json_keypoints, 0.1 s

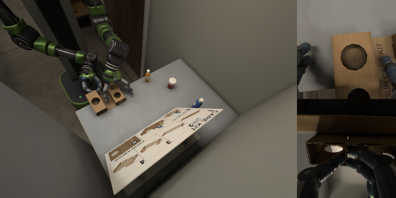R 561 -23 29, 100 0 1, 0 99 -12, 0, tips 0 -7 144, 12 8 147, -12 4 145. L 640 67 23, 55 -4 -83, -18 -98 -7, 115, tips 0 67 146, 12 -66 147, -12 -66 147. Base. Camera 1004 -68 687, -35 34 -88, 57 82 9
{"right": {"points": [440.7, -23.1, 27.2, 560.6, -32.7, 30.1, 560.6, -12.9, 27.7], "thumb": [0.0, -7.4, 144.2], "index": [11.5, 7.7, 146.6], "middle": [-11.5, 4.3, 144.8]}, "left": {"points": [574.2, 71.7, 123.0, 628.1, 0.3, 18.3, 652.8, 133.1, 28.0], "thumb": [0.0, 67.0, 145.8], "index": [11.5, -65.6, 146.8], "middle": [-11.5, -65.7, 146.6]}, "base": [0.0, 0.0, 0.000]}

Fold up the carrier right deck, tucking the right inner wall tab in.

{"right": {"points": [440.9, -19.2, 31.1, 560.7, -29.8, 25.9, 560.8, -9.8, 25.4], "thumb": [0.0, 20.1, 126.8], "index": [11.5, -18.1, 131.5], "middle": [-11.5, -15.3, 133.6]}, "left": {"points": [574.0, 69.4, 116.7, 628.0, 3.2, 9.7, 651.9, 132.2, 23.3], "thumb": [0.0, 63.8, 147.1], "index": [11.5, -65.9, 146.8], "middle": [-11.5, -65.8, 147.2]}, "base": [0.0, 0.1, 0.000]}
